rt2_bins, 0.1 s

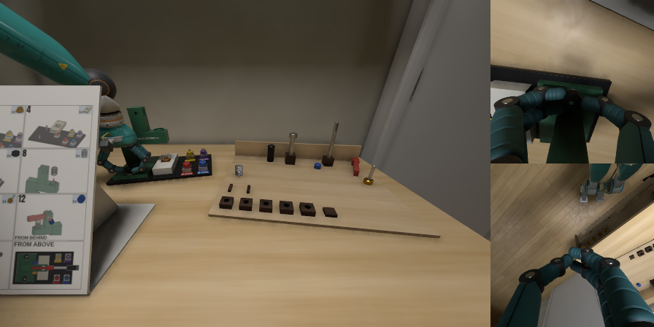R 332 -272 336, 0 1 -100, 0 100 1, 0, tips 0 -7 145, 12 3 146, -12 3 146. L 318 593 29, 5 8 -100, -80 60 1, 19, tips 0 19 129, 12 -16 130, -12 -17 130. Base. Head 37 26. Camera 181 55 268, 72 54 -44, 60 -80 0

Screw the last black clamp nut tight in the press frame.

0 128 128 128 128 128 128 255 128 128 128 128 128 128 128 128 128 128 128 128 127 129 120 246 128 128 128 128 128 128 128 128 128 128 128 128 128 128
